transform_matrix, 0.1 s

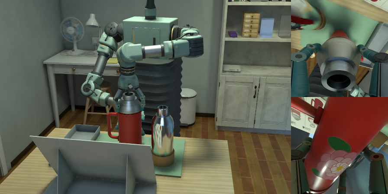R 516 95 124, 90 43 0, -43 90 -1, 106, tips 0 -80 145, 35 36 146, -38 36 149. L 535 78 234, 0 -1 -100, 85 -52 0, 103, tips 0 58 147, 53 -28 147, -53 -29 147. Base. Camera 1710 600 778, -87 -33 -36, -35 94 -1
right matrix: 0.006 -0.435 0.901 0.516 -0.003 0.901 0.435 0.095 -1.000 -0.005 0.004 0.124; gripper: 0.106; thumb: 0.000 -0.080 0.145; index: 0.035 0.036 0.146; middle: -0.038 0.036 0.149
left matrix: 0.520 0.854 0.002 0.535 0.854 -0.520 -0.006 0.078 -0.004 0.005 -1.000 0.234; gripper: 0.103; thumb: 0.000 0.058 0.147; index: 0.053 -0.028 0.147; middle: -0.053 -0.029 0.147
base: 0.000 0.000 0.000

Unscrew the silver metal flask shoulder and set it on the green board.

right matrix: 0.005 -0.419 0.908 0.516 -0.004 0.908 0.419 0.095 -1.000 -0.005 0.003 0.125; gripper: 0.091; thumb: 0.002 -0.033 0.149; index: 0.008 -0.001 0.134; middle: -0.017 0.003 0.143
left matrix: -0.113 0.994 0.000 0.535 0.994 0.113 0.004 0.080 0.004 0.001 -1.000 0.235; gripper: 0.089; thumb: 0.000 0.025 0.142; index: 0.004 -0.003 0.133; middle: -0.004 -0.003 0.133
